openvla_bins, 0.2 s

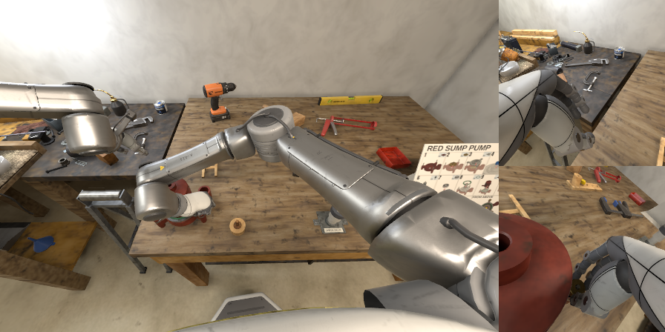R -178 163 655, -13 60 79, 84 -35 41, 15, tips 16 34 134, 29 67 135, 5 63 133, -11 46 61. L -370 -57 615, 23 33 92, 83 43 -36, 31, tips 15 -27 134, 25 -75 135, 7 -74 135, -11 -44 71. Base. Camera 689, 0 -66 -76

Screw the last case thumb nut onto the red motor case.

128 128 128 128 128 128 5 124 91 148 134 146 136 128 140 134 128 128 128 128 128 128 128 128 128 76 128 128 128 128 128 128 128 128 128 128 128 128 128 128 128
